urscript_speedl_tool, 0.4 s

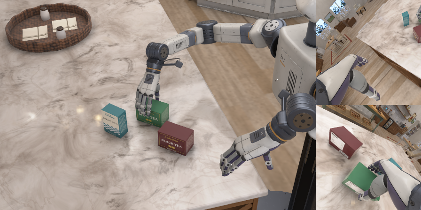R -67 1082 1343, 0 100 0, -41 0 -91, 86, tips 15 -2 125, 21 98 126, 4 101 126, -12 99 122, -28 100 105. L 200 821 756, 0 100 0, 100 0 -6, 96, tips 15 12 123, 21 -106 124, 4 -106 125, -13 -107 122, -28 -104 102. Camera 2072, -3 63 78, 100 4 0

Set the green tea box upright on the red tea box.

speedl(in_tool([0.000, -0.001, 0.022, 0.00, 0.00, 0.00]), a=5) # right
rq_move(23) # right
set_thumb([0.000, -0.001, -0.002]) # right
set_index([0.000, 0.001, -0.002]) # right
set_middle([0.001, 0.000, 0.000]) # right
set_ring([0.000, 0.000, 0.000]) # right
set_little([0.000, -0.005, 0.001]) # right
speedl(in_tool([0.000, 0.000, 0.000, 0.00, 0.00, 0.00]), a=5) # left
rq_move(0) # left
set_thumb([0.000, 0.000, 0.000]) # left
set_index([0.000, 0.000, 0.000]) # left
set_middle([0.000, 0.000, 0.000]) # left
set_ring([0.000, 0.000, 0.000]) # left
set_little([0.000, 0.000, 0.000]) # left
